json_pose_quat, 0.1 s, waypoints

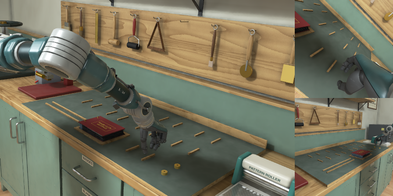R 235 -599 88, 1 0 -100, 94 -35 1, 31, tips 15 24 124, 24 70 125, 6 70 125, -10 41 66, -22 40 60. Base. Camera -762 -842 612, 92 24 -31, 28 -96 6
{"arm": {"position": [0.235, -0.599, 0.088], "rotation": [0.004, 0.823, 0.568, 0.002], "gripper": 0.031, "thumb": [0.015, 0.024, 0.124], "index": [0.024, 0.070, 0.125], "middle": [0.006, 0.070, 0.125], "ring": [-0.010, 0.041, 0.066], "little": [-0.022, 0.040, 0.060]}, "base": [0.000, 0.000, 0.000]}

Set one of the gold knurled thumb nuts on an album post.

{"arm": {"position": [0.205, -0.642, 0.084], "rotation": [0.006, 0.818, 0.576, 0.001], "gripper": 0.035, "thumb": [0.015, 0.022, 0.124], "index": [0.024, 0.071, 0.125], "middle": [0.006, 0.071, 0.125], "ring": [-0.010, 0.040, 0.065], "little": [-0.021, 0.040, 0.060]}}
